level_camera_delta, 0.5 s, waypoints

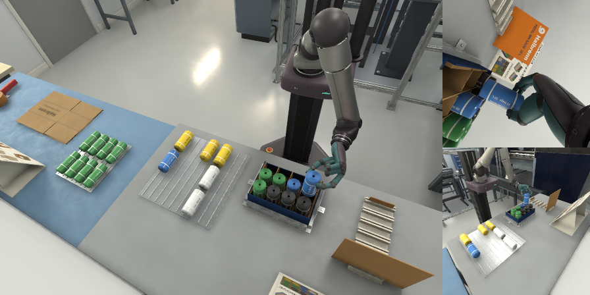R 224 779 470, -91 21 -35, 36 2 -93, 41, tips 16 19 124, 23 75 125, 6 75 125, -10 43 56, -22 42 51. Base. Camera 955, -8 78 62, 99 11 0

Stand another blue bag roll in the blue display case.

R500575500500500500485t502534489i499483496m500483495r500500500l500500500 B500500500
